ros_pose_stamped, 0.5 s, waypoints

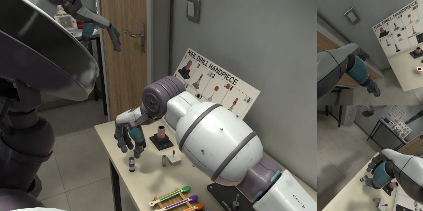R 452 212 88, 1 0 -100, -17 99 -1, 25, tips 21 35 153, 34 80 154, 9 81 155. L 525 579 278, 0 0 -100, -100 0 0, 119, tips 21 13 152, 30 -130 154, 6 -130 154. Camera 155 -376 628, 48 72 -51, 84 -55 1
right_pose: {position: {x: 0.4519, y: 0.2124, z: 0.0885}, orientation: {x: -0.086, y: 0.996, z: -0.003, w: 0.006}}
right_gripper: {position: 0.0248}
right_thumb: {thumb_x: 0.0214, thumb_y: 0.0355, thumb_z: 0.1533}
right_index: {index_x: 0.0336, index_y: 0.0803, index_z: 0.1545}
right_middle: {middle_x: 0.0089, middle_y: 0.0811, middle_z: 0.1548}
left_pose: {position: {x: 0.5251, y: 0.5789, z: 0.2778}, orientation: {x: -0.707, y: 0.707, z: 0.000, w: 0.000}}
left_gripper: {position: 0.1190}
left_thumb: {thumb_x: 0.0214, thumb_y: 0.0135, thumb_z: 0.1519}
left_index: {index_x: 0.0299, index_y: -0.1296, index_z: 0.1536}
left_middle: {middle_x: 0.0058, middle_y: -0.1301, middle_z: 0.1545}

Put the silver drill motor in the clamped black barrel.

right_pose: {position: {x: 0.4490, y: 0.2103, z: 0.0570}, orientation: {x: -0.085, y: 0.996, z: -0.001, w: 0.005}}
right_gripper: {position: 0.0245}
right_thumb: {thumb_x: 0.0215, thumb_y: 0.0357, thumb_z: 0.1533}
right_index: {index_x: 0.0335, index_y: 0.0811, index_z: 0.1546}
right_middle: {middle_x: 0.0097, middle_y: 0.0809, middle_z: 0.1544}
left_pose: {position: {x: 0.5254, y: 0.5786, z: 0.2776}, orientation: {x: -0.707, y: 0.707, z: 0.000, w: 0.000}}
